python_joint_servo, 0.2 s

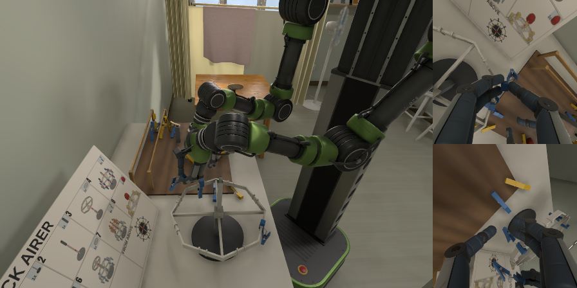R joints 7 -1 118 -5 -96 -108, 499 -207 112, 19 53 -83, -32 83 45, 28, tips 0 -23 145, 12 22 147, -12 22 147. L joints -27 28 84 42 -72 112, 629 -150 171, 30 -25 -92, -4 -97 25, 6, tips 0 13 144, 12 -10 146, -12 -11 146. Torso joints 640. Base. Camera 899 302 662, -53 -61 -58, -77 64 3
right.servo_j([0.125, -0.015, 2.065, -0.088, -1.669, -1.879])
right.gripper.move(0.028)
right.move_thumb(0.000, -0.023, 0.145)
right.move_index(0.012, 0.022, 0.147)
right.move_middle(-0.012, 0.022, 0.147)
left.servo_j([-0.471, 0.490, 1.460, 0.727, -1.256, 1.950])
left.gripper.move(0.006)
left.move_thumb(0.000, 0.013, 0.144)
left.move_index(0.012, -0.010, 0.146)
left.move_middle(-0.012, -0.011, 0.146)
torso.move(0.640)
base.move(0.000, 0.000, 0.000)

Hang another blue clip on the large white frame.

right.servo_j([-0.022, -0.013, 2.043, -0.269, -1.611, -2.056])
right.gripper.move(0.027)
right.move_thumb(0.000, -0.022, 0.145)
left.servo_j([-0.484, 0.632, 1.291, 0.528, -1.264, 2.292])
left.gripper.move(0.000)
left.move_thumb(0.000, 0.006, 0.142)
left.move_index(0.012, -0.004, 0.144)
left.move_middle(-0.012, -0.005, 0.144)
